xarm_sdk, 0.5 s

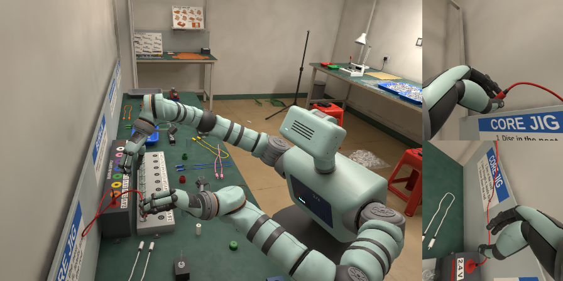R 716 -219 272, 13 -1 -99, 81 58 10, 30, tips 13 18 104, 20 61 105, 5 61 105. L 750 56 343, 92 -27 -29, -38 -39 -84, 7, tips 12 -28 105, 20 -48 105, 4 -48 105. Base. Camera 863 527 747, -43 -78 -45, -89 46 5
right.set_servo_cartesian([716.1, -218.9, 272.4, 174.2, 5.2, 125.3])
right.set_gripper_position(315)
right.move_thumb(13.0, 18.3, 104.1)
right.move_index(20.0, 60.8, 105.1)
right.move_middle(5.2, 60.6, 105.0)
left.set_servo_cartesian([749.7, 55.8, 343.1, -109.2, -27.4, -97.5])
left.set_gripper_position(72)
left.move_thumb(12.1, -28.3, 104.7)
left.move_index(20.2, -47.6, 105.3)
left.move_middle(4.3, -47.9, 105.4)
base.move(0.0, 0.0, 0.0)

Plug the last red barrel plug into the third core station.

right.set_servo_cartesian([658.4, -134.6, 317.7, 181.1, -16.1, 97.6])
right.set_gripper_position(316)
right.move_thumb(13.1, 18.0, 104.2)
right.move_index(20.0, 60.9, 105.1)
right.move_middle(5.2, 60.7, 105.0)
left.set_servo_cartesian([676.4, 20.8, 331.9, -109.2, -27.5, -97.5])
left.set_gripper_position(0)
left.move_thumb(15.3, -46.3, 98.5)
left.move_index(18.1, -39.2, 101.4)
left.move_middle(4.2, -39.7, 101.5)
base.move(0.2, -0.1, 0.0)
